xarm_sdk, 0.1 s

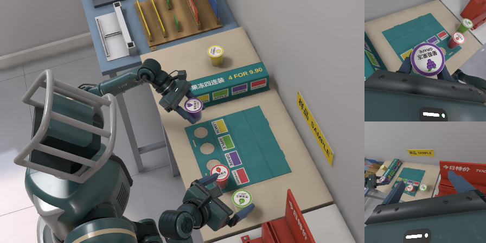R 394 -200 352, 75 43 -50, 46 -89 -7, 110. L 425 241 120, 53 -55 -65, -72 -69 0, 51. Base. Camera 195 -874 1594, 10 60 -80, 95 -29 -10
right.set_servo_cartesian([394.1, -200.3, 352.2, -172.0, -59.9, 20.4])
right.set_gripper_position(850)
left.set_servo_cartesian([424.9, 240.5, 119.7, -180.0, -49.7, -46.3])
left.set_gripper_position(396)
base.move(0.0, 0.0, 0.0)

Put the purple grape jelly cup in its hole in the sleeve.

right.set_servo_cartesian([394.2, -200.3, 352.2, -171.9, -59.9, 20.4])
left.set_servo_cartesian([429.3, 187.5, 97.8, -180.5, -50.2, -52.3])
left.set_gripper_position(383)
base.move(-0.1, 0.1, 0.0)
